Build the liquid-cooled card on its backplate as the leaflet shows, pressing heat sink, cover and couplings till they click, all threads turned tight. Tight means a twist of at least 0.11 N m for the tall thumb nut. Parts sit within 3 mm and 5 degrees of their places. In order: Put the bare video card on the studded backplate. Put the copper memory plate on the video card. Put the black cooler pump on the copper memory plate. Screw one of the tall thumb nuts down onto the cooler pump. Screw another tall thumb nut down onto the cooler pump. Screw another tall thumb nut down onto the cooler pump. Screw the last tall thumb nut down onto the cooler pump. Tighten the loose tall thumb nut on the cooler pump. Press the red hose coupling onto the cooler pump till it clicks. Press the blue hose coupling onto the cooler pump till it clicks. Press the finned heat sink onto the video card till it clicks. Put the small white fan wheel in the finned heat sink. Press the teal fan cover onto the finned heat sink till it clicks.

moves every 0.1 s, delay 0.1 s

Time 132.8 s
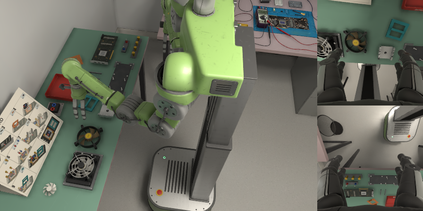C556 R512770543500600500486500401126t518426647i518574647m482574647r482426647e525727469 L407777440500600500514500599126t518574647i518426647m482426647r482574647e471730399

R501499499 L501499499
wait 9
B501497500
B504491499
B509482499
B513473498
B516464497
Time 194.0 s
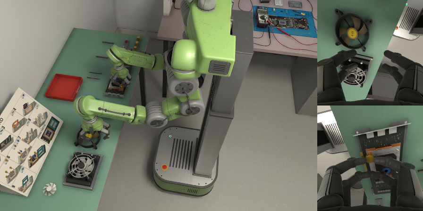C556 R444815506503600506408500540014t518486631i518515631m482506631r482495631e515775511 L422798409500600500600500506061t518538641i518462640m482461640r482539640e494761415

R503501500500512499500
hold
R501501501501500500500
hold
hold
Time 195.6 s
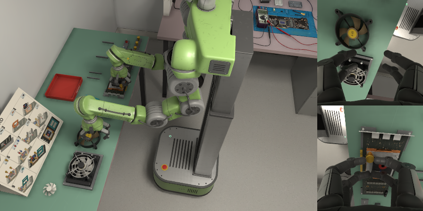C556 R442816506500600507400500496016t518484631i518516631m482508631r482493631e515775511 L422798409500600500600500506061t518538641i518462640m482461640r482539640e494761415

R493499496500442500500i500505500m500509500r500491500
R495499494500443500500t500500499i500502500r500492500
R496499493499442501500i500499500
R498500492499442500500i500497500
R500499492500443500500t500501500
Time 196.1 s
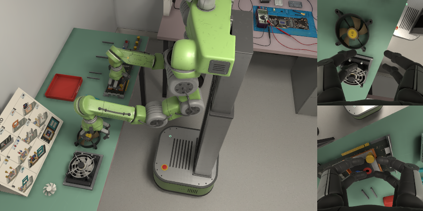C556 R438816504495600504449500414024t518481631i518521631m482516631r482484631e516773511 L422798409500600500600500506061t518538641i518462640m482461640r482539640e494761415

R502499491500443500500i500498499
R503499492500442501500
R505500493499442500500
R507500494499442500500
R508499495500443500500
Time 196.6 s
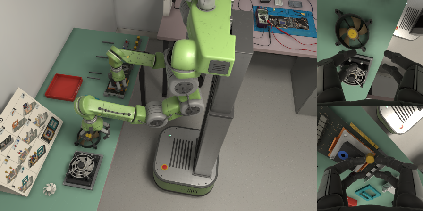C556 R438816499495600495563500422020t518482631i518518630m482517631r482483631e516770511 L422798409500600500600500506061t518538641i518462640m482461640r482539640e494761415

R509499497500443501500
R510500498500442500500
R510500500500442500500
R509499502499442500500
R509499505499442500500
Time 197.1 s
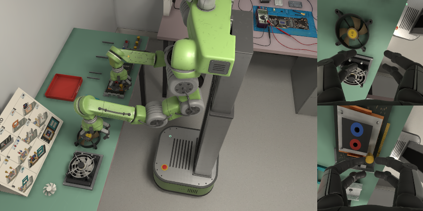C556 R443816497502600493598500520020t518482631i518518630m482517631r482483631e517766511 L422798409500600500600500506061t518538641i518462640m482461640r482539640e494761415

R508499506500442500500
R506500507500443500500
R504500508500442500500
R503499509500445500500e501486500 Le499501500
R502499506500459500500
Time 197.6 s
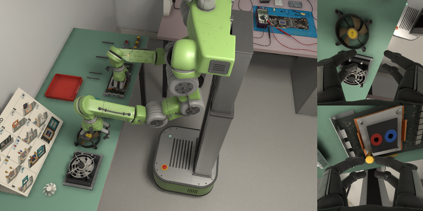C556 R446816500507600497537500593020t518482631i518518630m482517631r482483631e518761512 L422798409500600500600500506061t518538641i518462640m482461640r482539640e494761415

R501500504499475501500
R501500502500488500500
R500499501500497500500
hold
hold
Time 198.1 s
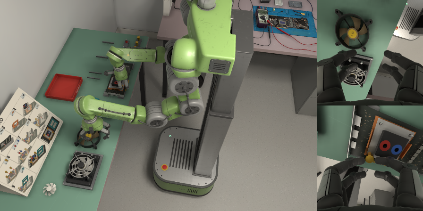C556 R447816503508600501483500599020t518482631i518518630m482517631r482483631e518757512 L422798409500600500600500506061t518538641i518462640m482461640r482539640e494761415

Rt500503500i500498501m500497500r500503500
R500499500t500505500i500495501m500495500r500506500
R500499500500501500500i500495500m500495500
R501500500500502500500t500499500i500494500m500495500r500506500
R501500500500505500500i500499499m500495499r500506499
R501500499500510500500m500495499r500506499
